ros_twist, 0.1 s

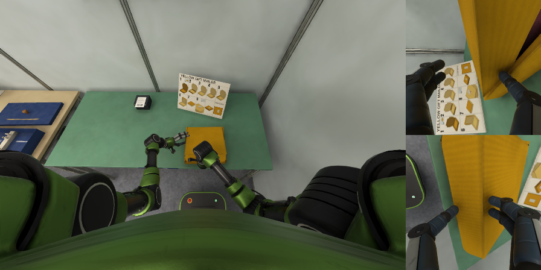R 380 1 156, 48 1 -88, 88 3 48, 50, tips 0 -34 145, 12 33 147, -12 33 147. L 524 125 127, 40 -87 -28, -12 25 -96, 91, tips 0 53 146, 12 -55 147, -12 -55 147. Base. Head 0 62. Camera 96 2 993, 47 0 -88, 0 -100 0

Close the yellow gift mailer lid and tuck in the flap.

right_twist: {linear: {x: -0.002, y: 0.009, z: -0.003}, angular: {x: 0.00, y: 0.00, z: 0.00}}
right_gripper: {position: 0.050}
right_thumb: {thumb_x: 0.000, thumb_y: 0.000, thumb_z: 0.000}
right_index: {index_x: 0.000, index_y: 0.000, index_z: 0.000}
right_middle: {middle_x: 0.000, middle_y: 0.000, middle_z: 0.000}
left_twist: {linear: {x: 0.000, y: 0.000, z: 0.000}, angular: {x: 0.00, y: 0.00, z: 0.00}}
left_gripper: {position: 0.097}
left_thumb: {thumb_x: 0.000, thumb_y: 0.000, thumb_z: 0.000}
left_index: {index_x: 0.000, index_y: 0.000, index_z: 0.000}
left_middle: {middle_x: 0.000, middle_y: 0.000, middle_z: 0.000}
cmd_vel: {linear: {x: 0.000, y: 0.000}, angular: {z: 0.00}}
head: {pan: 0.00, tilt: 0.00}
